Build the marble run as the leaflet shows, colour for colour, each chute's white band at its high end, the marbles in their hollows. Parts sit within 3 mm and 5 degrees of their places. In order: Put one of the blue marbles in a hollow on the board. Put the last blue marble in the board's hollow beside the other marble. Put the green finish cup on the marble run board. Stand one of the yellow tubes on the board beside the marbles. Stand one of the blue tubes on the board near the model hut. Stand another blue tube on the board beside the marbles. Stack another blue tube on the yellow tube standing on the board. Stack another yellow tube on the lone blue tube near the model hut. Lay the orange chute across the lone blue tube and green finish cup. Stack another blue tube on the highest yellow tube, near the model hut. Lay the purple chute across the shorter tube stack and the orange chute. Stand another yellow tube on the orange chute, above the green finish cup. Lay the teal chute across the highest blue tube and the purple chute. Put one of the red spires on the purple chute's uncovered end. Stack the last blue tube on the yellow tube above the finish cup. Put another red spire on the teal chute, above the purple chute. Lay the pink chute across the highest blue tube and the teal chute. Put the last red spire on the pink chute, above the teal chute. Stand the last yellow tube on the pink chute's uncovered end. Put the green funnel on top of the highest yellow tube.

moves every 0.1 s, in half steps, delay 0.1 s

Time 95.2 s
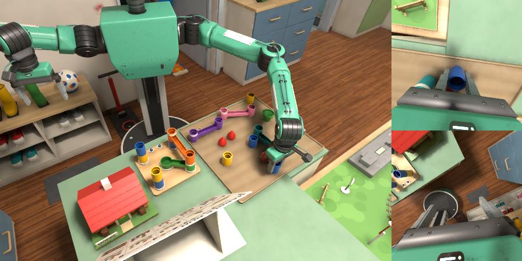C546 R367627414500600500402500478110e290588463 L570697389500600500414500449037e574627482

L475430496
L446414495500504500500
Re503498498 L414422489500508500500e483466478
L389440486500510500500e475468466
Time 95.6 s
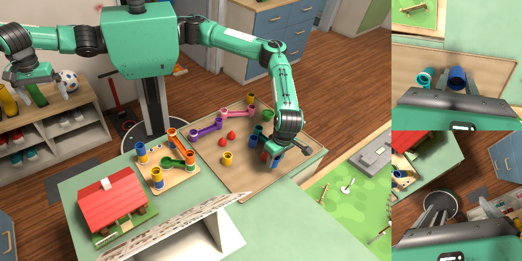C546 R367627414500600500402500478110e290588464 L563683388500600500413500451037e574620481

L376456481500512500500
L371466482500512500500
L370470483500512500500
L370472483500512500500e449486449
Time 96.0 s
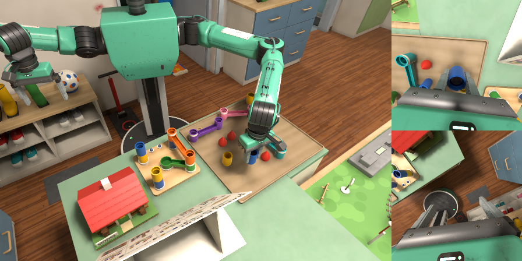C546 R367627414500600500402500478110e290588464 L540675385501600500410500457037e569617475

L371472482501514502500e442484446
L371472482501514502500e435486444
L370470483500512500500e431486445
L371472485500512500500e425492444
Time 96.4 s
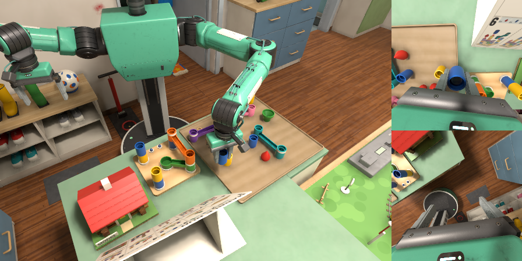C546 R367627414500600500402500478110e290588464 L512669381500600500406500466037e557614463

L372472484498512501500e418488444
L374474482498512501500
L374474482498512501500
L377476483500512500500
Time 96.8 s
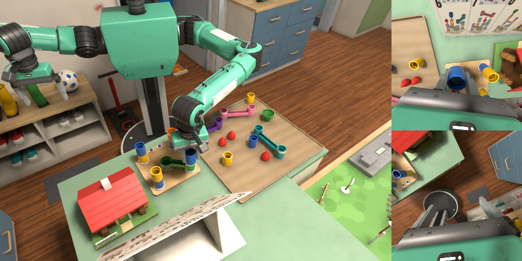C546 R367628414500600500402500478110e290588464 L485664377501600500403501475037e540611452

L392484486500508500500e407492463
L413490491e422492473
L444500495
L470508497
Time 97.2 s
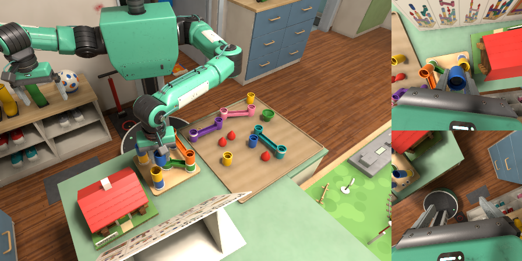C546 R367628414500600500402500478110e290588463 L460660374501600501402501480037e520609444

L490506500498500501500
hold
hold
hold
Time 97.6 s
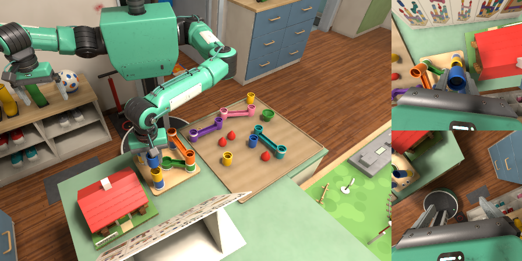C546 R367627414500600500402500478110e290588464 L457662373500600500402500480037e519610444

hold
hold
L502498503
L505498504
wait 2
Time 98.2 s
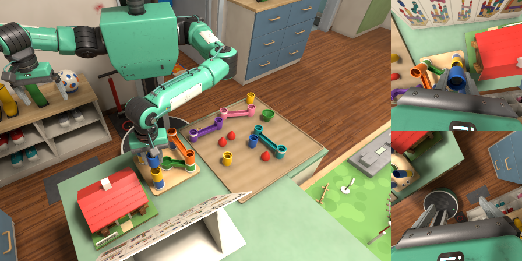C546 R367627414500600500402500478110e290588464 L458662373500600500402500480037e519610444

hold
L500510503
L501522502
L501528502
L501524502
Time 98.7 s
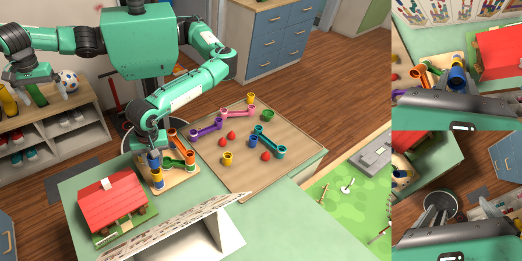C546 R367627414500600500402500478110e290588464 L457665373500600500402500480037e519612444

L502516503
L502506503
hold
hold
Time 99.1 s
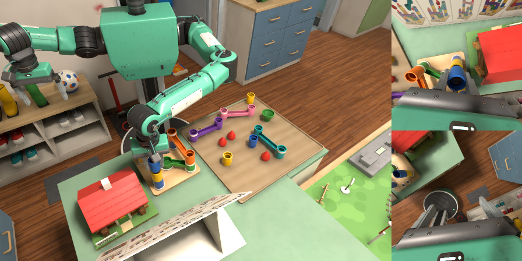C546 R367627414500600500402500478110e290588464 L458668373500600500402500480037e520614444

L501504502
L504508502
L502514503
L502514503
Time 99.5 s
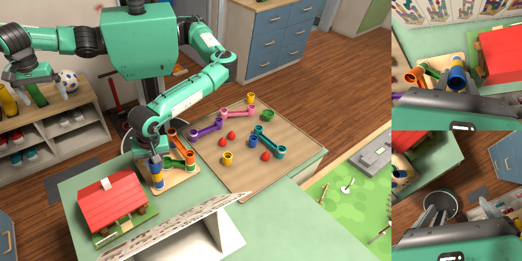C546 R367627414500600500402500478110e290588464 L458670373500600500402500480037e520615444

L501514502
L501508502
L500504503
hold
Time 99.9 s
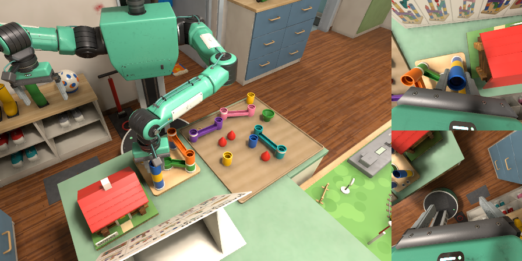C546 R367627414500600500402500478110e290588464 L458672373500600500402500480037e520616444

hold
L502502503500500500517
hold
hold
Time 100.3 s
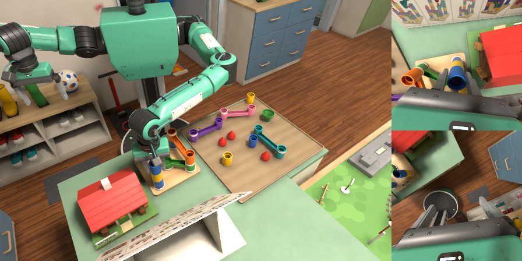C546 R367628414500600500402500478110e290588464 L458673373501600500402501480054e520616444

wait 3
L501498502
hold
hold
L500478503
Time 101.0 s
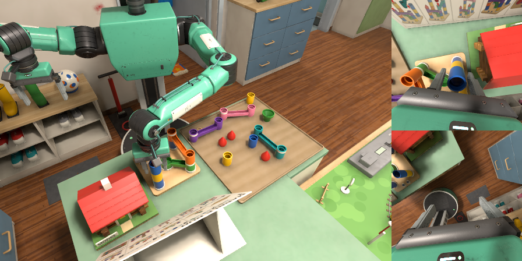C546 R367627414500600500402500478110e290588464 L458673373501600500402501480054e520616444

L501454504500502500500e496476501
L504424509500508500500e501460504
L512408519500514500500e508450507
L525412536500524500500
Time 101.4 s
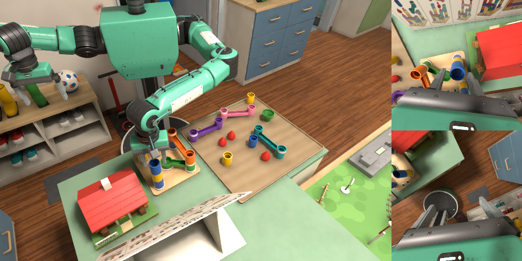C546 R367628414500600500402500478110e290588464 L459659375501600500401501486054e521609445

L538434554501532502500
L551472574501538502500
L559506585501542502497
L560530590500544500500
